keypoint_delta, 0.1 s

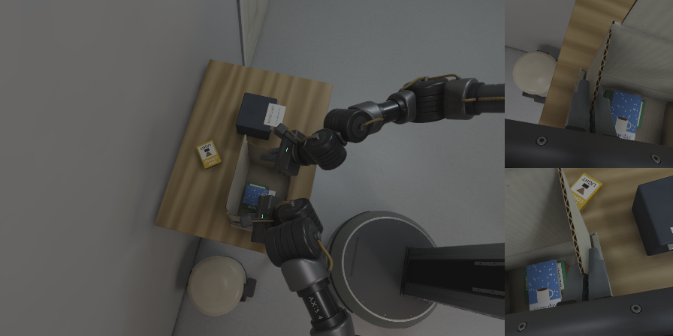R 19 816 278, -64 74 19, 28 0 96, 2. L -36 802 97, -58 81 11, 18 0 98, 2. Base. Camera 953, -2 96 28, 100 2 0

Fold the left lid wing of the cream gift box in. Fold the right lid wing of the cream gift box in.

R504504498493494497495494506 L505504499495495506494495497 B500500500
